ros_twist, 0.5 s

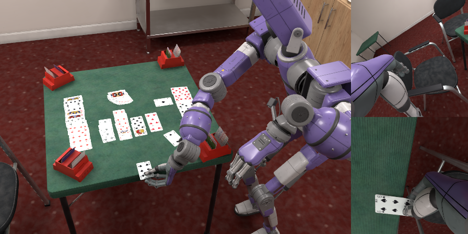R 648 56 4, 87 -36 -32, -24 27 -93, 0, tips 15 39 125, 21 52 126, 4 53 126, -12 53 122. L 439 389 362, 0 0 -100, -98 -21 0, 96, tips 15 12 123, 21 -106 124, 4 -106 125, -13 -107 122. Camera 835 935 1131, -23 -70 -67, -96 28 3

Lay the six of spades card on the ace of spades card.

right_twist: {linear: {x: 0.000, y: -0.011, z: 0.068}, angular: {x: 0.00, y: 0.00, z: 0.00}}
right_gripper: {position: 0.000}
right_thumb: {thumb_x: 0.005, thumb_y: 0.020, thumb_z: -0.009}
right_index: {index_x: -0.002, index_y: -0.011, index_z: -0.006}
right_middle: {middle_x: 0.000, middle_y: -0.002, middle_z: -0.005}
right_ring: {ring_x: 0.000, ring_y: -0.008, ring_z: 0.000}
left_twist: {linear: {x: 0.000, y: 0.000, z: 0.000}, angular: {x: 0.00, y: 0.00, z: 0.00}}
left_gripper: {position: 0.096}
left_thumb: {thumb_x: 0.000, thumb_y: 0.000, thumb_z: 0.000}
left_index: {index_x: 0.000, index_y: 0.000, index_z: 0.000}
left_middle: {middle_x: 0.000, middle_y: 0.000, middle_z: 0.000}
left_ring: {ring_x: 0.000, ring_y: 0.000, ring_z: 0.000}
